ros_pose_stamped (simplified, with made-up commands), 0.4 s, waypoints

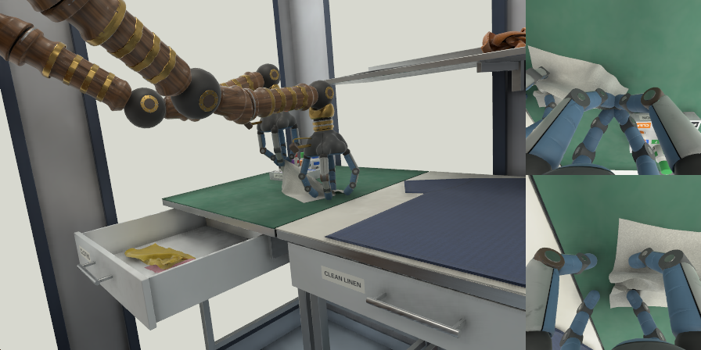R 848 -125 820, -1 -5 -100, 83 56 -4, 75, tips 0 -48 179, 46 -1 179, 0 47 179, -48 0 179. L 854 80 898, 5 -6 -100, -64 76 -8, 4, tips 0 13 174, 11 4 174, -2 -10 174, -11 0 174. Base. Camera 1 -883 1083, 61 77 -17, 77 -63 -11
right_pose: {position: {x: 0.8481, y: -0.1246, z: 0.8200}, orientation: {x: 0.468, y: 0.883, z: -0.025, w: 0.008}}
right_gripper: {position: 0.0755}
right_thumb: {thumb_x: 0.0000, thumb_y: -0.0483, thumb_z: 0.1786}
right_index: {index_x: 0.0464, index_y: -0.0006, index_z: 0.1787}
right_middle: {middle_x: 0.0001, middle_y: 0.0468, middle_z: 0.1788}
right_ring: {ring_x: -0.0476, ring_y: -0.0001, ring_z: 0.1790}
left_pose: {position: {x: 0.8541, y: 0.0799, z: 0.8985}, orientation: {x: -0.343, y: 0.939, z: -0.036, w: 0.013}}
left_gripper: {position: 0.0036}
left_thumb: {thumb_x: 0.0000, thumb_y: 0.0129, thumb_z: 0.1745}
left_index: {index_x: 0.0109, index_y: 0.0036, index_z: 0.1744}
left_middle: {middle_x: -0.0018, middle_y: -0.0103, middle_z: 0.1740}
left_ring: {ring_x: -0.0111, ring_y: -0.0001, ring_z: 0.1742}
base: {forward: 0.0000, left: 0.0000, turn_left: 0.000}

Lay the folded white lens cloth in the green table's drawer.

right_pose: {position: {x: 0.8477, y: -0.1233, z: 0.8229}, orientation: {x: 0.468, y: 0.883, z: -0.026, w: 0.008}}
right_gripper: {position: 0.0800}
right_thumb: {thumb_x: 0.0000, thumb_y: -0.0481, thumb_z: 0.1786}
right_index: {index_x: 0.0524, index_y: 0.0014, index_z: 0.1797}
right_middle: {middle_x: 0.0001, middle_y: 0.0518, middle_z: 0.1798}
right_ring: {ring_x: -0.0479, ring_y: -0.0001, ring_z: 0.1791}
left_pose: {position: {x: 0.8543, y: 0.0799, z: 0.8982}, orientation: {x: -0.343, y: 0.939, z: -0.036, w: 0.013}}
left_gripper: {position: 0.0000}
left_thumb: {thumb_x: 0.0000, thumb_y: -0.0002, thumb_z: 0.1655}
left_index: {index_x: -0.0130, index_y: 0.0004, index_z: 0.1574}
left_middle: {middle_x: 0.0001, middle_y: 0.0126, middle_z: 0.1580}
left_ring: {ring_x: 0.0118, ring_y: -0.0002, ring_z: 0.1581}
base: {forward: 0.0000, left: 0.0001, turn_left: 0.000}
